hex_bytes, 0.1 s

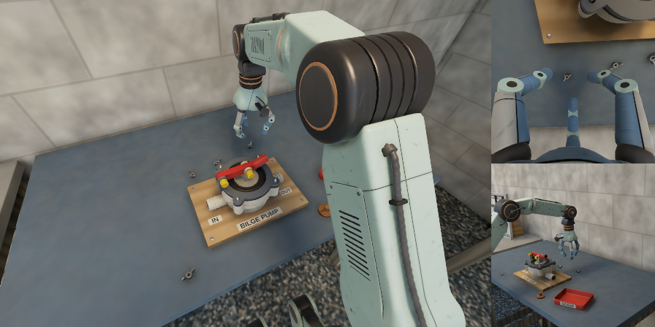R 13 427 545, 0 100 0, -99 0 13, 59, tips 0 -44 147, 29 17 147, -30 17 146. Base. Camera 546, 0 73 68, 100 0 0

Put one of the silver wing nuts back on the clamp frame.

78C813878803808876A83800829801800800800800800800800800800
